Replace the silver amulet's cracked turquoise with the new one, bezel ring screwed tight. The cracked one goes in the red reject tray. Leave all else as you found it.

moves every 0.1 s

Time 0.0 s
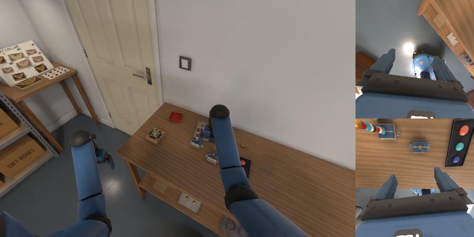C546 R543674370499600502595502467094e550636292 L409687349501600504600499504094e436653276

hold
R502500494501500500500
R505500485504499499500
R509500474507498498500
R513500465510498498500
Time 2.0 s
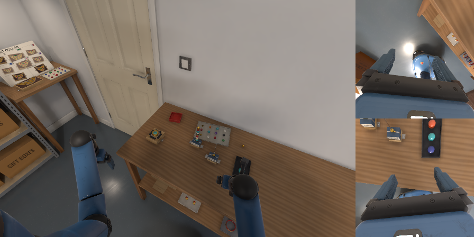C545 R559680327512588546597500475094e556659226 L409687349501600505600499504094e436653276

B511515500
B517523500
B522530500
B526536500
B530541500
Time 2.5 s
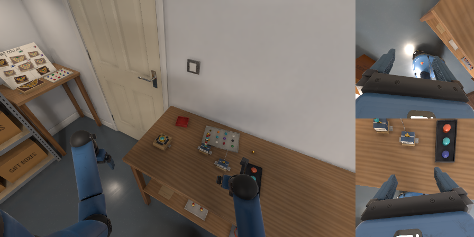C545 R559680326512588546597500475094e558659224 L409687349501600505600499504094e438653274

B533545500
B535549500
B537551501
B538551501
B538551500
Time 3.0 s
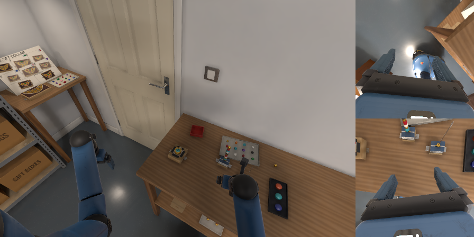C546 R559680326512588546597500475094e559659224 L409687349501600504600498504094e439653273

B536550500
B534547500
B531543500
B528539500
B524533500
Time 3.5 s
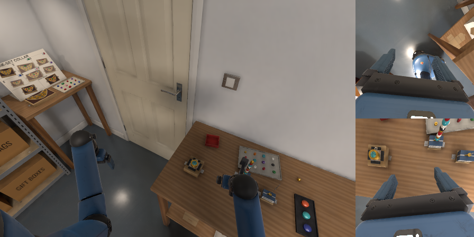C546 R559680326512588546597500475094e556659226 L409687349501600504600498504094e437653276

B520527500
B515520500
B509512500
B504505500
hold
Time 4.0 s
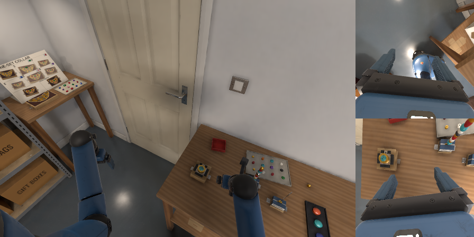C546 R559680326512588546597500475094e557659225 L409687349502600504600498504094e437653275

hold
hold
hold
hold
L508499501501512501500
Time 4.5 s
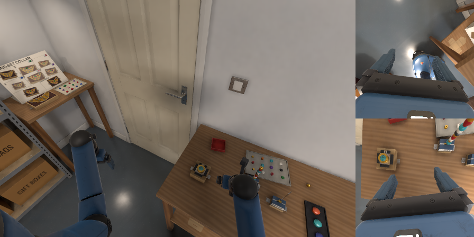C546 R559680326512588546597500475094e556659226 L409687349501600504600498504094e436653276

L520495501502525502500
L529493501503537503500
L534493501504546504500
L534493502504549505500
L533494503503549505500
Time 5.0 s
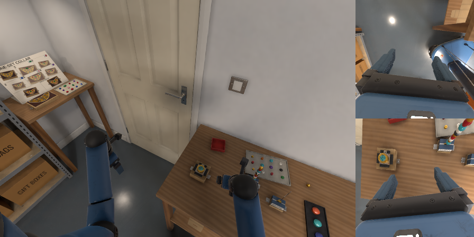C545 R559680327512588546597500475094e556659226 L425683350499599511572508431094e442655272

L532495503503550505500
L531495502503550506500
L531495501504550506500
L531495502504550506500
L530495502504549507500
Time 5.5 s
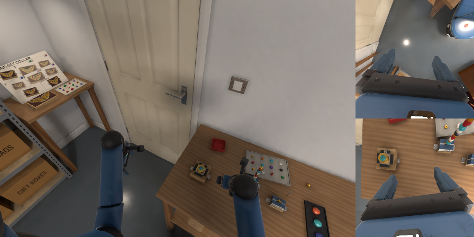C545 R559680326512588546597500475094e556659226 L443681351501598518484517403094e447656269

L530496502504549508500
L530497502504550509500
L530497502504550509500
L529496502504550509500
L529496502504549509500
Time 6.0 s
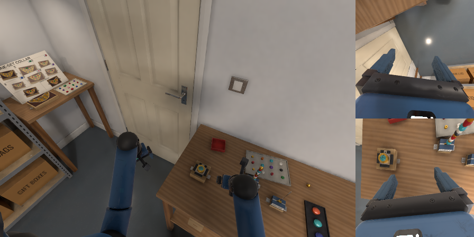C546 R559680326512588546597500475094e556659226 L459679352503597523410513459094e450657267

L529497502504549510500
L529498502504549510500
L529498502504549510500
L530498502505549511500
L530498501505549511500
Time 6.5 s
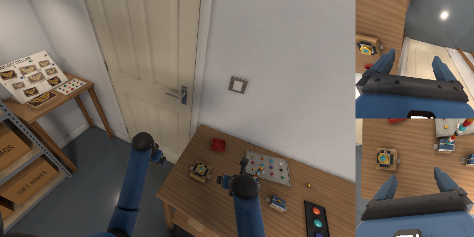C546 R559680326512588546597500475094e556659226 L476678353507596527413493549094e454657268

L530498501505549511500
L530498501505549511500
L530499501505549511500
L531499501506549511500
L531499501506549512500
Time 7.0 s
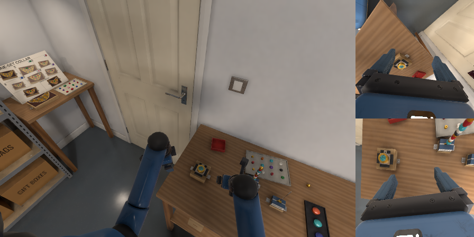C546 R559680326512588546597500475094e556659226 L492677354512595528490474596094e458655270

L531500501506549512500
L532500502506549511500
L533500501507549511500
L534500501507549512500
L535501501507548512500
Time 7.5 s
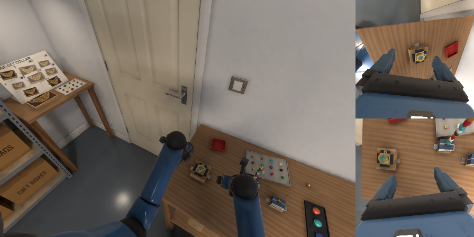C545 R559680326512588546597500475094e556659226 L511678354515595526576472559094e465653274

L536501501507548511500
L537501501507548511500
L536501501508546510500
L530502501506537508500
L522501500504527506500
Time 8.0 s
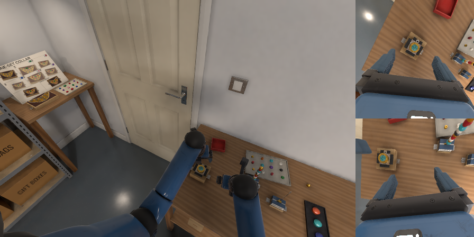C546 R559680326512588546597500475094e556659226 L528679355518595525598485487094e473649279

L512500500502514503500
L503500500501504500500
hold
hold
R500500500 L500500500
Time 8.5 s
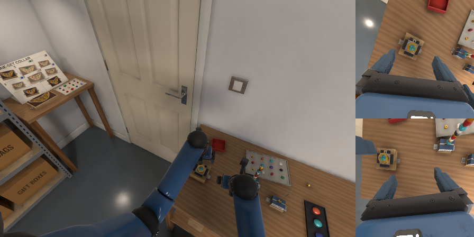C545 R559680326512588546597500475094e556659226 L531679355519595525596488475094e475649280

R500505500e500505500 L500505500e500505500
R500513500e500513500 L500513500e500513500
R500520500e500519499 L500520500e500519500
R500524500e500520498 L500524500e500521499
R500523500e500520498 L500524500e499521499
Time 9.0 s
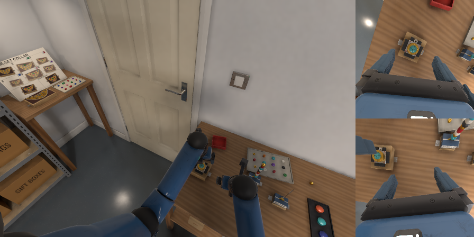C546 R559681326512588546597500475094e556658226 L531680355519595525596488475094e474648280

R500520500e500520500 L500521500e500520500
R500515500e500520502 L500515499e501519501
R500507500e500514503 Le501513501
hold
hold
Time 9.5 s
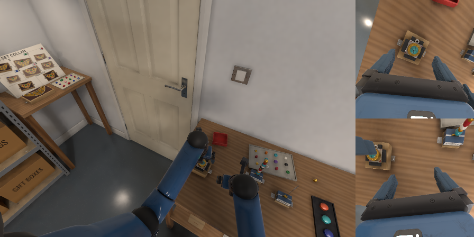C546 R559679327512588546597500475094e556659226 L531678355519595525596488475094e474649280

hold
L499501500
L500502500499500501460
L502507502496500503500
L504513504492500506500
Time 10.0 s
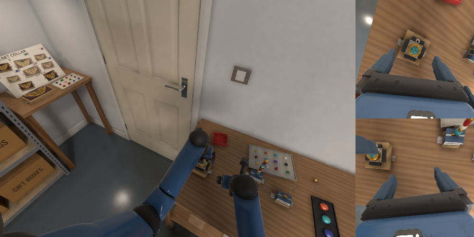C545 R559680327512588546597500475094e556659226 L531681356516597521596490475089e476648281

L504517505488501509500
L504518505487501510500
L503519503488500509500
L502520501491500507500
L500516500495500504500
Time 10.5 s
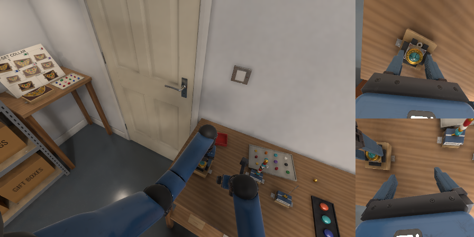C546 R559680326512588546597500475094e556659226 L533691357501600501597500476054e484637293

L499511500
L500506500
hold
hold
L500500500500500500460
L500500500500500500460
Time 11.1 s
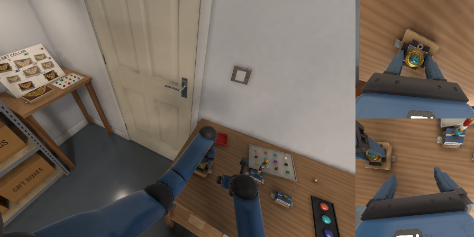C545 R559680327512588546597500475094e556659226 L533694357500600500597500476054e485636294

L500500500500500500460
hold
L500500500500500500460
L500500500500500500490
L500500500500500500490
L500500500500500500490
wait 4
L500500500500486500500
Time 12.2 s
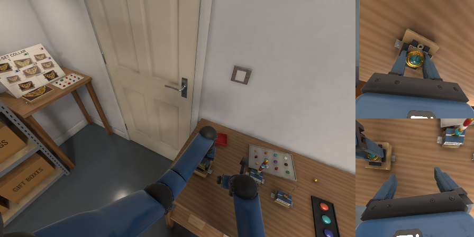C545 R559680327512588546597500475094e556659226 L533694357500600499598500478042e485636294

L500500500500471500500
L500500500500458500500
L500500500500449500500
L500500500500445500500
L500500500500445500500
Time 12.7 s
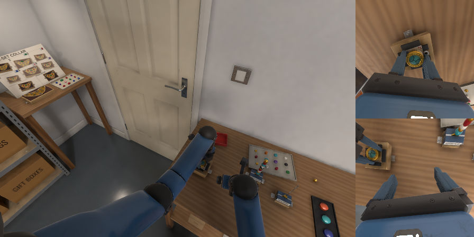C545 R559680327512588546597500475094e556659226 L533694357500600499579500561042e485637294

L500500500500446500500
L500500500500446500500
L500500500500445500500
L500500500500445501500
L500500500500445501500
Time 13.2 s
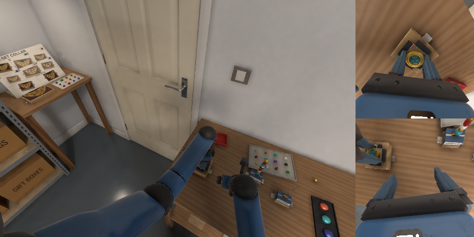C545 R559680327512588546597500475094e556659226 L533694357500600500488500599042e485637294

L500500499500445500500
L500500499500445500500
L500500499500446500500
L500500499500446500500
L500500499499445500500
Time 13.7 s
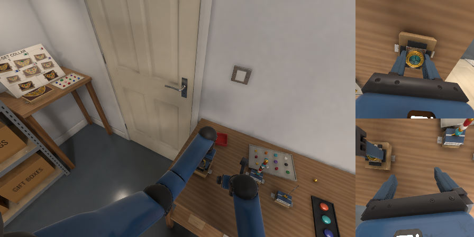C546 R559680326512588546597500475094e556659226 L533694357500600501408500540042e485637293

L500500499499445500500
L500500499500445500500
L500500499500445500500
L500500499500446500500
L500500499500445500500
